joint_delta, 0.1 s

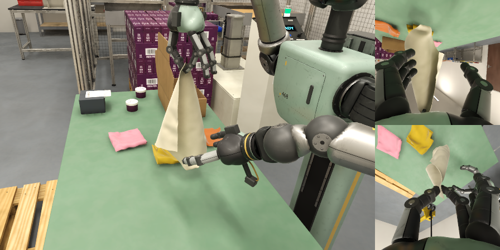R joints 153 -7 -131 69 -72 73 18, 520 13 381, 4 4 -100, -73 68 0, 0, tips 0 -3 144, 23 78 145, 0 9 149, -23 78 145. L joints 102 80 -96 134 -34 10 1, 489 139 188, 40 -75 -53, 88 47 -1, 94, tips 0 59 145, 23 -52 147, 0 -52 146, -23 -52 147. Torso joints 654. Base. Camera 708 689 587, -26 -84 -48, -96 27 4

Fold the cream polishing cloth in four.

Rt500525484i500500500m500455466r500500500 L491498496494515501489483t500492499i500511500m500512500r500511500 B500500500
